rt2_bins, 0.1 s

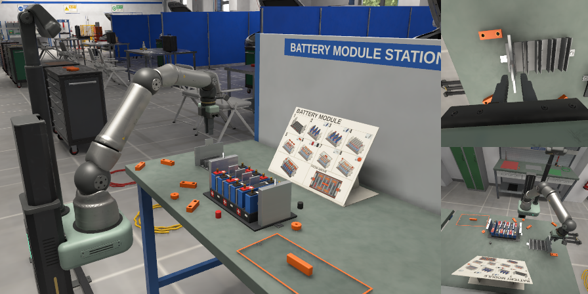R 610 210 158, -1 0 -100, -1 -100 0, 22. Base. Camera -237 -1271 634, 50 81 -31, 85 -53 -2

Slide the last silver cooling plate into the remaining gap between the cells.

0 128 128 128 128 128 128 204 128 128 128
